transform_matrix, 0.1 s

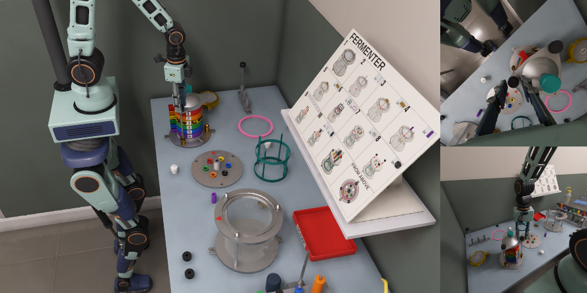R 328 3 207, 0 0 -100, 45 89 0, 35. Base. Camera 235 -1204 1065, 15 73 -67, 98 -20 0
matrix: -0.893 0.451 0.001 0.328 0.451 0.893 -0.003 0.003 -0.002 -0.003 -1.000 0.207; gripper: 0.035
base: 0.000 0.000 0.000

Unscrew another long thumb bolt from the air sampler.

matrix: -0.555 0.832 -0.001 0.328 0.832 0.555 -0.003 0.003 -0.002 -0.003 -1.000 0.207
